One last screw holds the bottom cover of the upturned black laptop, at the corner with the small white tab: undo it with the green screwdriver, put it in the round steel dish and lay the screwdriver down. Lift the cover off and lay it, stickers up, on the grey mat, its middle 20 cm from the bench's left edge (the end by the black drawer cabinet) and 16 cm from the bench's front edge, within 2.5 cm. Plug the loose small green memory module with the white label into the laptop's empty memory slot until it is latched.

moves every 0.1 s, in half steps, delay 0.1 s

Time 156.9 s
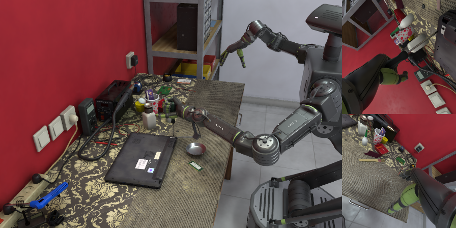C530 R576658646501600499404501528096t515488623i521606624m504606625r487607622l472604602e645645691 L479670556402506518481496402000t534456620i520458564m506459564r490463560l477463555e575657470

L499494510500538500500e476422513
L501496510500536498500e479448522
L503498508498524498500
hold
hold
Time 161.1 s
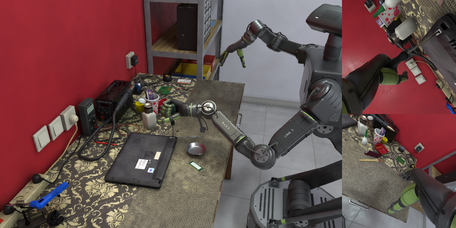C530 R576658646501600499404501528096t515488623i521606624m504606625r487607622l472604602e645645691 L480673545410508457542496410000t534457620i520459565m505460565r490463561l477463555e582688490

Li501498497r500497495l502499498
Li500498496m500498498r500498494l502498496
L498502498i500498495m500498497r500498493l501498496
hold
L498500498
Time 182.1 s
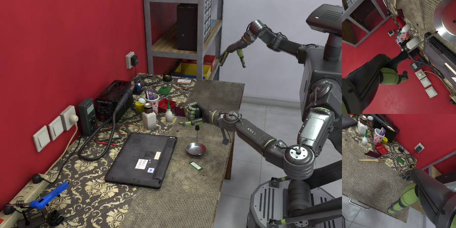C530 R576658646501600499404501528096t515488623i521606624m504606625r487607622l472604602e645645691 L504667532401509494505493400000t534456620i521458564m505460564r490463560l477463555e596660449

Li500500499m500499500r500499498l501500499
Li499499499m500498501
L500496502i499499498r500498497
Li500498496m501498499r501497495l501499498
Lm501498498l501498498
Li501498495m501499497r501498494l501498497
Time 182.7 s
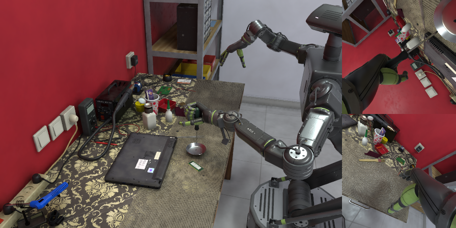C530 R576658646501600499404501528096t515488623i521606624m504606625r487607622l472604602e645645691 L504667532401509494505494400000t534456620i520458565m506459565r491463560l478463555e596660449

hold
L502498498500500498500
L496494485501500492500i500500499m499501499r499499498l501500499
L488492470500500486500i500499499m498501499r498498498
L482502453501502478500m497501499r497497497l500499499
L479516443502502470500i499498497m498500498r498497496l500498498
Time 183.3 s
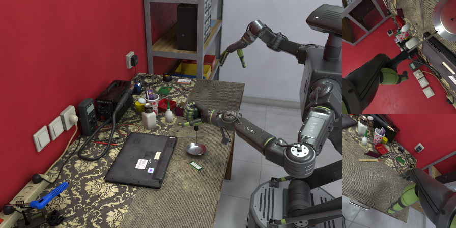C530 R576658646501600499404501528096t515488623i521606624m504606625r487607622l472604602e645645691 L501668526402519495504493400000t534456620i521458565m504460565r489463561l477463555e596653446

L479520443504502472500i499498496m499499497r499498495l500497497
L482520449503502474500i500498495m501498497r501498494
L486522454501502476500
L486522454501500476500
L486524454501500476500i501500499m502500500r501499499l502500500
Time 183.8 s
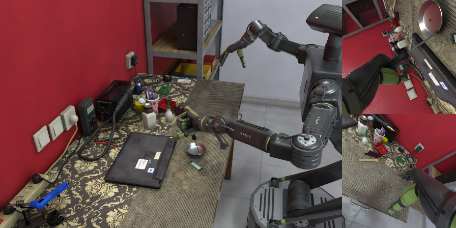C530 R576658646501600499404501528096t515488623i521606624m504606625r487607622l472604602e645645691 L495675512409542496501494400000t534456620i520458564m505460564r490463560l477462555e598644444

L488524454503502474500r501499498l502501499
L486530448504504470500i501499498m502499500r501498497l502501499
L485536440502504468500i501498497r500497495l502500497
L488540438502502466500i500498496m501498498r500498494l501498496
L490540438502502466500i499498495m499498497r499498494
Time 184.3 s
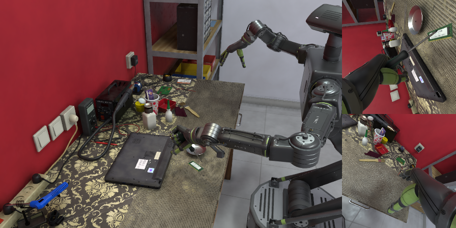C530 R576658645501600499404501528096t515488623i521606624m504606625r487607622l472604602e645645691 L491686496425566500497496400000t534456620i521458565m507460565r491463560l478464555e595646446

L492540436502502466500
L494544437502502466500
L495546441502502466500i500499499m499501499r500498498l500499500
L498546449500500470500i501499499r500497497l499498500
L502536470500500484500i501499498m499501499
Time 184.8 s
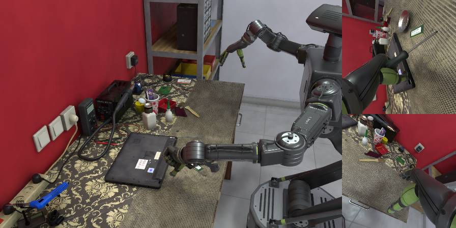C530 R576658645501600499404501528096t515488623i521606624m504606625r487607622l472604602e645645691 L490699481446584503494500400000t534456620i520458565m505460565r490463560l477463555e584650456

L503526488i501498497m499500498r500497496l500498498
L504524497i501498496m499499498r500498495l501498497
L502522498498498500500i500498495m500498497r500498494l501498496
L500514500
Li499500499m502499500r500499497l502500499
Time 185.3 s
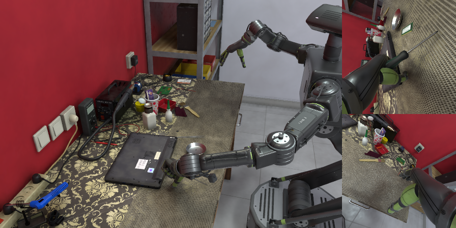C530 R576658645501600499404501528096t515488623i521606624m504606625r487607622l472604602e645645691 L490707478450586503495500400000t534456620i521458564m505460564r490463560l477462555e583653458

Li499499498m502499500
L502500502r500498496l502500499
Lt491518505i499505510m501504516r500504510l504505511
Lt481534505i500505536m499497547r499497543l502498538
Li501485556m497481557r497476559l493475551
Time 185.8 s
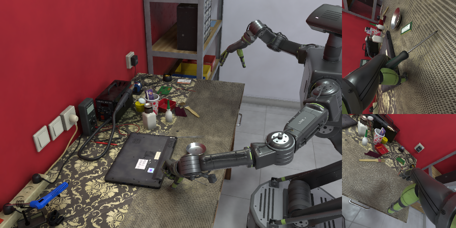C530 R576658646501600499404501528096t515488623i521606624m504606625r487607622l472604602e645645691 L490707478450587503495500400000t521479625i520466591m503463600r489466592l481466583e583653458

Lt490525501i502475546m500473540
Lt497515499i501481521m499485514r498482517
L504494501t499499500i500489504m499496502
Lt501476498i499503497m500506497l501499501
Lt502460492i499513493m500510495
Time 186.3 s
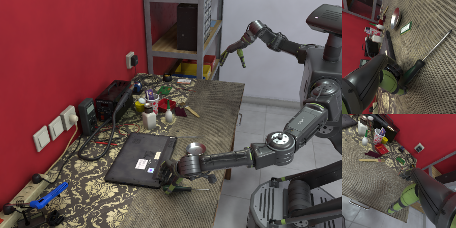C530 R576658645501600499404501528096t515488623i521606624m504606625r487607622l472604602e645645691 L490707478450587503495500400029t515487625i521441624m504443624r487442621l472440609e583653458

Lt503462489i499518493m500510496
Lt500493499i500501501m500500501r500503500l501503500
Lt501481495i500509497m501504499
Lt502467488i500518492m501509496
Lt503466487i500519491m501510495
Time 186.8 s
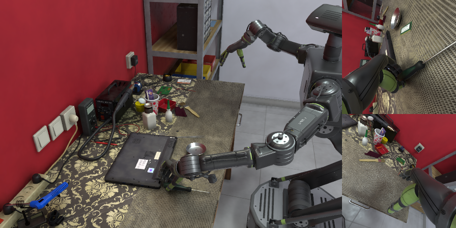C530 R576658645501600499404501528096t515488623i521606624m504606625r487607622l472604602e645645691 L490707478450587503495500400018t515476624i520441624m504445624r487445621l473443609e583653458

Lt503463486i500523490m501514494r500505500l500504500
Li499524490m501515494l500505500
L504498501t503463486r500505500l500505500
L506498501501502496500t503462485
L510498501499500492500t503464486i500522490m503512494
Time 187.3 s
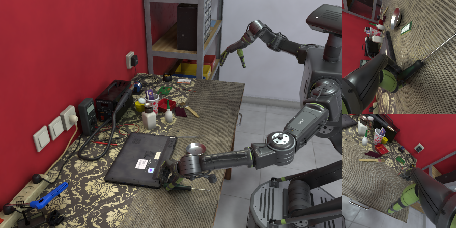C530 R576658645501600499404501528096t515488623i521606624m504606625r487607622l472604602e645645691 L491707478451587503494500400016t515476624i520443625m501448625r487450621l473449609e582653458

L512498502499500490500t502468489i500520492m503511495
L514496500500500488500t502471491i500517493m503510495
L514496500500500488500t501474493i499515494
L512496500499500490500t500478494i499513494m502509495
L512496502499500490500t500480495i499512495m502508496
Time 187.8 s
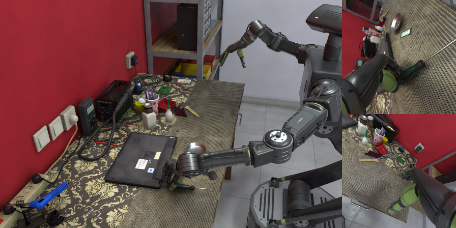C530 R576658645501600499404501528096t515488623i521606624m504606625r487607622l472604602e645645691 L494707478461592502494500400017t515477624i520443625m503448625r487451621l473449609e581652460

L514496502500498488500t500482496i500511496
L514496502500500488500i500512496m501507497
L512496500500500488500t500479495i499513495
L512496502500500488500t501478494
L512496502500500488500
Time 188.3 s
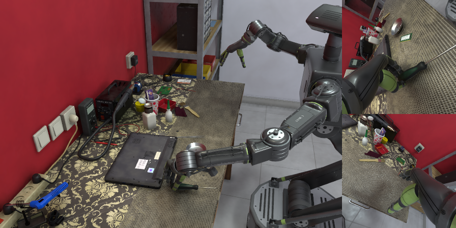C530 R576658645501600499404501528096t515488623i521606624m504606625r487607622l472604602e645645691 L497707478471596502494500400017t515478625i521444625m503448625r487451621l473449609e579651462

L512496502499500490500
L508496501499500494500i499513494m501508496
Lt501478494
hold
Lt501477494i499514494
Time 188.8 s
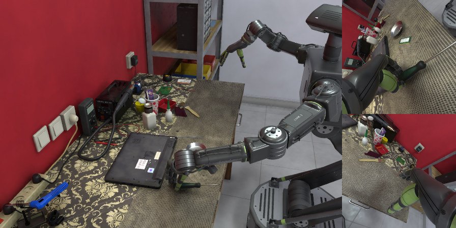C530 R576658645501600499404501528096t515488623i521606624m504606625r487607622l472604602e645645691 L499707478476597501494500400016t515478624i521444625m503448625r487451621l473449609e578650463

L502496502500498502500
L501498504501494510500
L503500506504492519500
L505502509503490521500e540498455
L502502512503490521500
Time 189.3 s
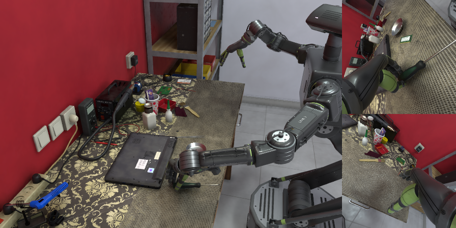C530 R576658645501600499404501528096t515488623i521606624m504606625r487607622l472604602e645645691 L498707479465594501500501400016t515478625i521444625m503449625r487451621l473449609e585650455

L502504514505490521500
L502504512504490519500
L501504508503494510500
L501502504501500504500
hold
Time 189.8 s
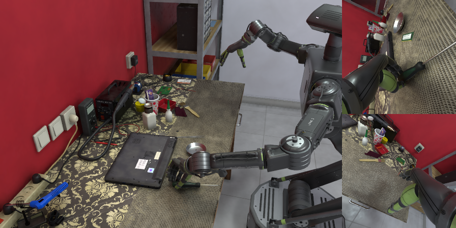C530 R576658645501600499404501528096t515488623i521606624m504606625r487607622l472604602e645645691 L498707481453588500506503400016t514478624i521445625m503449625r487451621l473449609e592650449

hold
Lt502483497i499509497m501506497
Lt500495499i500503499m500502499
L499502504t500501500i500499500m500499500r500499500l500499500
Lt500503500i500497500m500496500r500496500l500496500
Lt500504499i500493500m500493500r500493500l500494500
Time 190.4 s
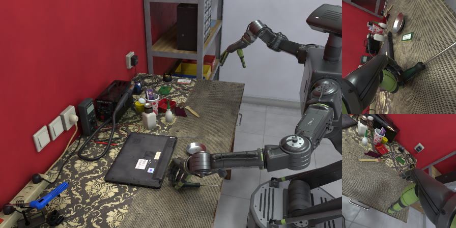C530 R576658645501600499404501528096t515488623i521606624m504606625r487607622l472604602e645645691 L498707481453588500506504400021t514481625i521443625m503447625r487450621l473448609e592650449

Lt501510499i500481500m500477500r499475500l499479500
L502498500t501507499i500484500m500481500r500477500l500478500
Lt501500500i500490500m501486500
Lt500494500l501492499
hold
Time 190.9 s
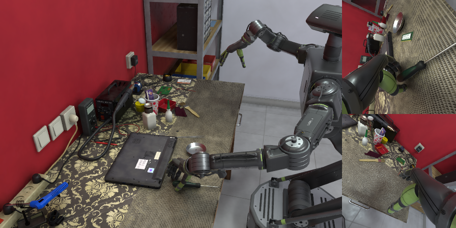C530 R576658645501600499404501528096t515488623i521606624m504606625r487607622l472604602e645645691 L498707481453588501506504400044t515484624i521426625m504425625r487424621l473423609e591651449

hold
hold
L504470501t500499500
L504446501500498500500
L497448506504486497500
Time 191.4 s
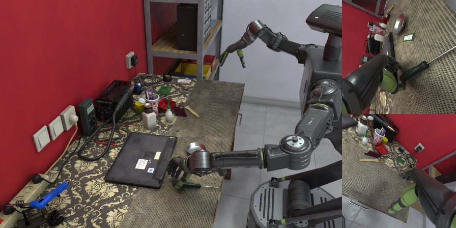C530 R576658645501600499404501528096t515488623i521606624m504606625r487607622l472604602e645645691 L498702481453588500507504400042t515482624i521426625m504425625r487424621l473422609e592649448

L489462511509472493500
L480476516513458490500
L476486517516448486500
L473492519518444484500
L471492519518442484500e485486510
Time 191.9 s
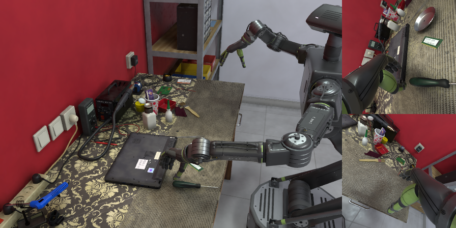C530 R576658645501600499404501528096t515488623i521606624m504606625r487607622l472604602e645645691 L493697485465594496546513412042t515482624i521426625m504425625r487424621l473422609e591647449

L471492519518442486500
L471492519518442486500
L471494519518440484500
L472492517518440484500
L472492517518442486500
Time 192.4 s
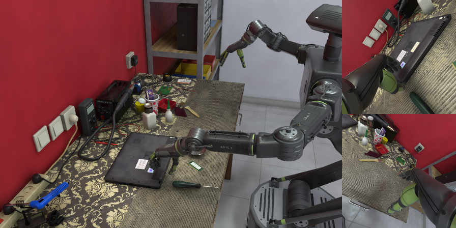C530 R576658645501600499404501528096t515488623i521606624m504606625r487607622l472604602e645645691 L485696489483598498587514452042t515482624i521426625m504424625r487424621l473422609e585644454

L474492515518446486500
L485494510511466491500
hold
L502498500500498500500
L502496500
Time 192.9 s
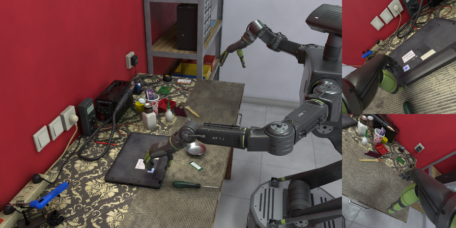C530 R576658645501600499404501528096t515488623i521606624m504606625r487607622l472604602e645645691 L482696492490599503597511477042t515482624i521426625m504424625r487424621l473422609e581643458

Lt500500501i500499501
Lt500503501i500495501m500505498r500501500
Lt500512502i498485502m500520487r500513495l501507500
Lt500522500i496478500m501527471r502532476l504526491
Lt500525498i495478498m502524457r503533456l506536473
Lt500518497i496485496m502512469r503519454l505528458
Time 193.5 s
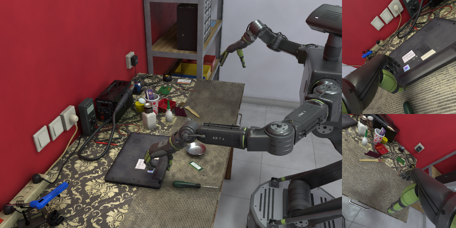C530 R576658645501600499404501528096t515488623i521606624m504606625r487607622l472604602e645645691 L481695492490599502597511477060t515503625i517402626m505453594r489456595l476450598e581643458

Lm501503482r501504475l502512463
Lm500500493r500500492l501502482
Lm500500496r500500498
Lr500499496l500499497
Lt500494501i500502500l500499497
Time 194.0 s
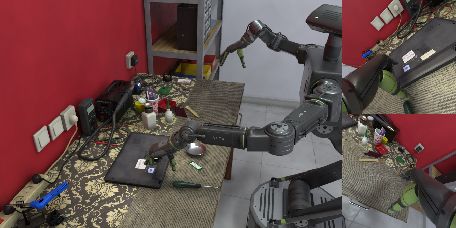C530 R576658645501600499404501528096t515488623i521606624m504606625r487607622l472604602e645645691 L481695492490599502597511477069t515512623i515399625m506457575r490460568l479462562e581643458

L502500500t500484501i500511500
L502504502t500483497
L502508502t500486492i500506498
L502508500t501487484i500509487
L502506500t501490486i501512482
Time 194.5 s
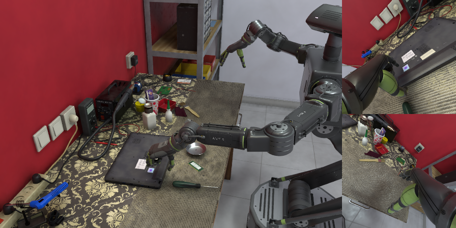C530 R576658645501600499404501528096t515488623i521606624m504606625r487607622l472604602e645645691 L481697492490599502597510477039t516489616i515414622m506457575r490460566l479461560e581644459

L502506500t500496492i501510485
L502506500t500497497i501502494
L502506502t499500500i500499500
L502506502t500493498i500505498m500500498r500500498l500500498
L502506500t500498499i500502499m500500499r499500500l500500499
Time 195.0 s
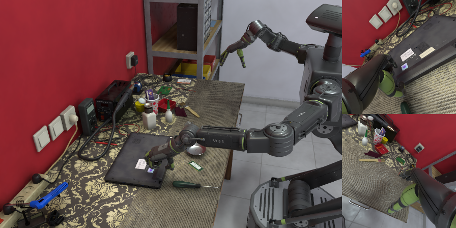C530 R576658645501600499404501528096t515488623i521606624m504606625r487607622l472604602e645645691 L481700492490599502597511477028t516483607i516422608m506457574r490460566l479461560e581645459

L502506500m500500501r500500501l500500501
L502506500i500499501m500500501r500500501l500500501
L502506500
L502506500
L502504502
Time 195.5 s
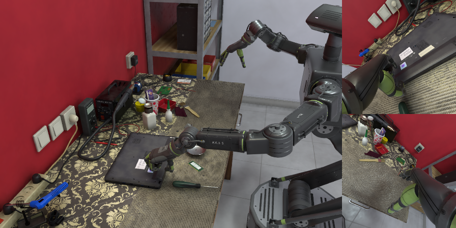C530 R576658645501600499404501528096t515488623i521606624m504606625r487607622l472604602e645645691 L481702492490599502597511477025t516481606i516425608m506457574r490460566l478461560e581646459

hold
hold
L502504502
L501512504e498498504
L501514504
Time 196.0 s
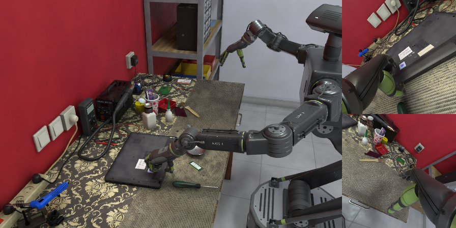C530 R576658645501600499404501528096t515488623i521606624m504606625r487607622l472604602e645645691 L481705492490599502597510477025t516481606i516425608m506457574r490460566l478461560e580646460

L500510502
L502510502
L502510502
L502508500
L502506500
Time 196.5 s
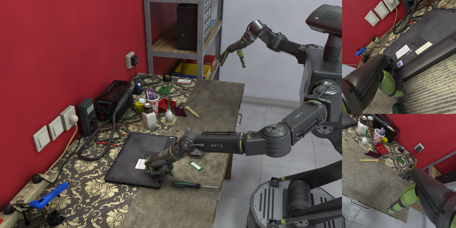C530 R576658645501600499404501528096t515488623i521606624m504606625r487607622l472604602e645645691 L481708493490599503597511477025t516481606i516425608m506457574r490460566l478461560e580647460

hold
hold
Lt501496500i501505500
hold
Li500505500
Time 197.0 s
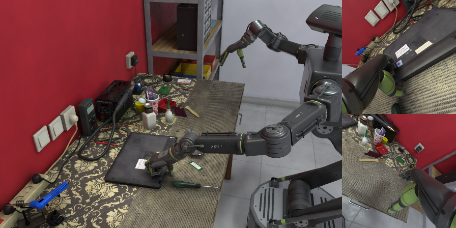C530 R576658646501600499404501528096t515488623i521606624m504606625r487607622l472604602e645645691 L481708493489599503597511477021t517479606i517429607m506457574r490460566l478461560e580647460

Lt500502500i500505500
Lt500502500i499500500
Lt500499500i500502500m500500499r500500499l501500499
Lt500496499i500503499m500500497r500500497l501500497
hold
Li501505499m500500497r500500497l500500497
Lm500500497r500500497
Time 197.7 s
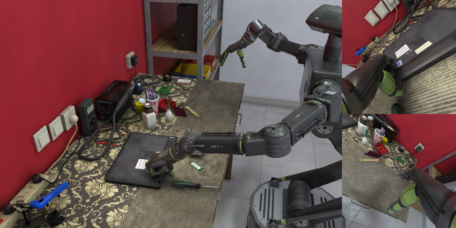C530 R576658645501600499404501528096t515488623i521606624m504606625r487607622l472604602e645645691 L481708493489599503597511477021t516479606i517429607m506457572r490460563l479461557e579647460

Lm500500497l500499498
Lm500500497r500499498
L502498500
L502496500
L502494500
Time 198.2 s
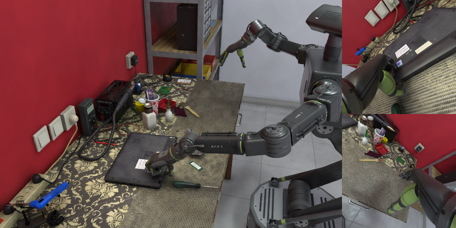C530 R576658646501600499404501528096t515488623i521606624m504606625r487607622l472604602e645645691 L481708493489599503597511477020t517478606i517430607m506457567r490459560l479460555e580647460

L502490500
L502488500t500496499i500504499m500499499r500499499l500500499
L502486500i500503500
L502484500t500495498
L502484502t500495498i500503500
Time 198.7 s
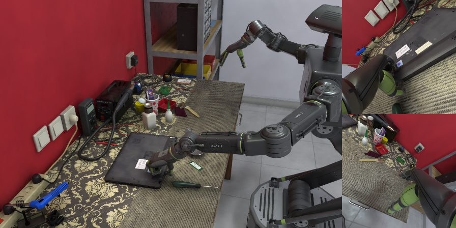C530 R576658645501600499404501528096t515488623i521606624m504606625r487607622l472604602e645645691 L481707492490599502597511477017t517477608i517434607m506456566r490458559l478460554e580647460

L502486502t500494497
Lt501496498
L502498500
hold
L504498501
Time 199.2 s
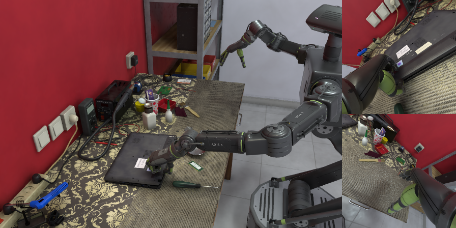C530 R576658645501600499404501528096t515488623i521606624m504606625r487607622l472604602e645645691 L481705493489599503597511477016t517476607i517433607m506456566r490458559l478460554e580646460

L510498499
L514498498
L519498496
L519498496
L519498494
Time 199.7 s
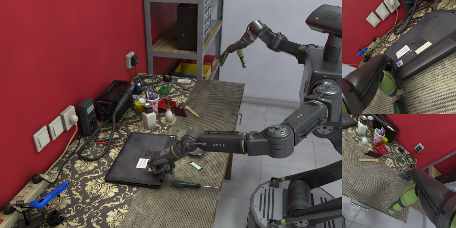C530 R576658646501600499404501528096t515488623i521606624m504606625r487607622l472604602e645645691 L484706492489599503597511477016t517476607i517433607m506456566r490458559l478460554e582646457

L516498498
L516498498
L514500498
L510502499
L506504501
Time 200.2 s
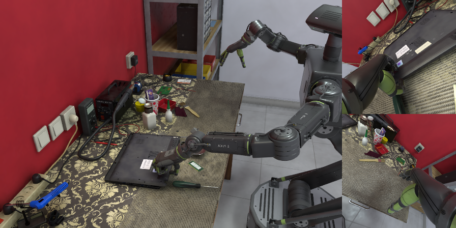C530 R576658645501600499404501528096t515488623i521606624m504606625r487607622l472604602e645645691 L487706491489599503597511477016t518476608i517434607m506456566r490458559l478460554e585646454

L504506501
L502506500t499496497
hold
hold
Lt499497498i500502501
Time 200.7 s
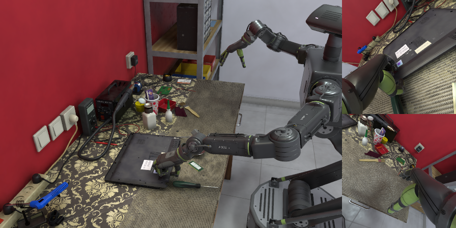C530 R576658645501600499404501528096t515488623i521606624m504606625r487607622l472604602e645645691 L488707491489599503597511477017t518476608i518433606m506456566r490458559l478460554e585646455

Lt500499499i500501500
Lt500501500i500499500
Lt500504500i500497500
Lt499506501i499495500
Lt498507499i498491501m500501504r500500502l500500502
Lt499503499m500501505l500501504
Li499496501m500500506
Lm500500504r500500502l501501503
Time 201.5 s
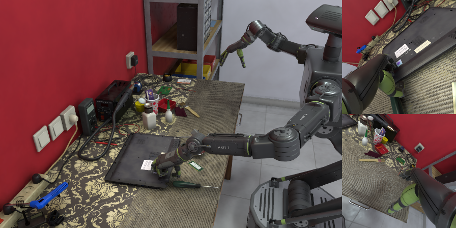C530 R576658645501600499404501528096t515488623i521606624m504606625r487607622l472604602e645645691 L488708491490599502597510477028t516483607i516424607m506456571r490458561l478461557e585646455

hold
Lr499500502l500500502
Lm500500501r499500502
hold
L502496500
L504484501r500501501l501500500
L506472503
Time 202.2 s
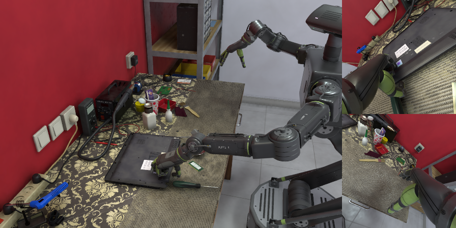C530 R576658645501600499404501528096t515488623i521606624m504606625r487607622l472604602e645645691 L488707491490599502597511477028t517483607i516424607m506457574r490459565l478461560e585646454

L509470511501500504500
L513472524501500508500r500501501
L517474542502500512500
L521478559504500517500
L522482565504500517500
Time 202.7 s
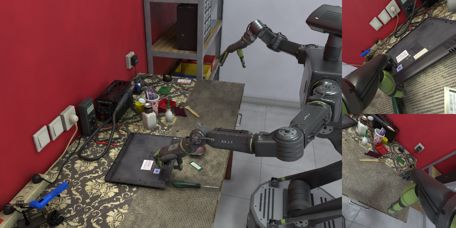C530 R576658645501600499404501528096t515488623i521606624m504606625r487607622l472604602e645645691 L491700500481598504595520478028t517483607i516424607m506457574r490460566l479461560e588645452

L522480565504500519500e502500498
L522480565504500519500
L522480561504500517500
L515488538503500510500
hold
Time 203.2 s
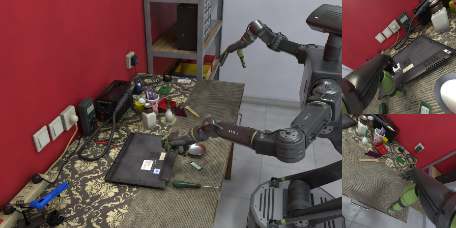C530 R576658646501600499404501528096t515488623i521606624m504606625r487607622l472604602e645645691 L496696515467594507592534479028t517483607i516424607m506457574r490460566l479461560e588646452

hold
L500498500
hold
Lt500501503i500497506m500500504r500500501
Lt501509512i500488515m499497521r500502512l500501504
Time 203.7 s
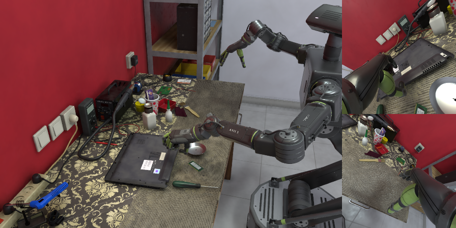C530 R576658646501600499404501528096t515488623i521606624m504606625r487607622l472604602e645645691 L496696515466594507591534479028t517483608i516423609m506457575r490460566l479461560e587646452

Lt501519516i502478516m498475542r499488541l501499526
Lt498525512i504476509m498451543r497456553l497476546
Lt499519504i505486502m499444526r498439539l492441538
Lt498510500i503494500m500467509r499452513l491441515
Lt499504499m500482500r500475500l497465497
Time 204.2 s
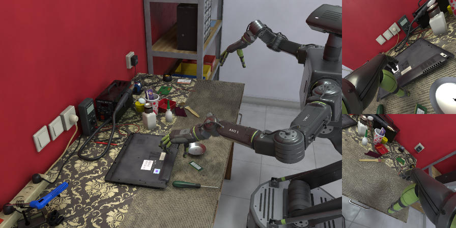C530 R576658646501600499404501528096t515488623i521606624m504606625r487607622l472604602e645645691 L495696515466594507591534479096t516511623i521394624m504401626r487405623l472411609e587646452

Lr500488498l501487495
Lt500493501i500505501m500504499r500504499l501510503
L502500500502500502500t500488502i500512501m500511500r500510499l501509504
L502502500501500504500t500486501m500512500r500511500l500511503
L504504499501500504500t500488500i501507499m500512500r500512500l500511500
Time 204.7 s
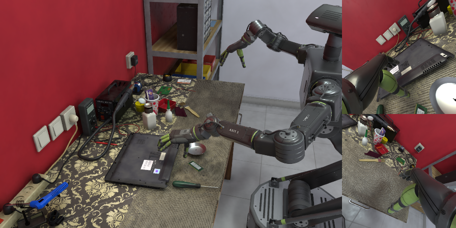C530 R576658646501600499404501528096t515488623i521606624m504606625r487607622l472604602e645645691 L495696515466594508591535479083t515503625i520406627m504404625r487405622l473411609e588647452

L504504499501500504500t500491500i501507499m500512500r500512500l500511500
L502504500501500504500t500490500i500510500m500512500r500511500l500504500
L502502500499500504500t500489500i500511500m500512500r500511500l500503500
L502502500499500504500t500491500i500511500m500505500r500505500
L502504500501498506500t500498500i500504500m500505500r500505500
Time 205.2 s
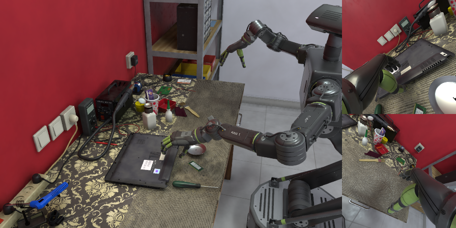C530 R576658646501600499404501528096t515488623i521606624m504606625r487607622l472604602e645645691 L496697515462592508590539479050t515486625i521420626m504422625r487422622l473422609e589648451

L502504500501498506500t500497500i500505500
L502502500501500504500t500498499m500501499
L502502500501500504500t500487498i500508499m500503499
L502502498501500504500t500496499i500503499m500502500
Lt500501501i500499500m500500501
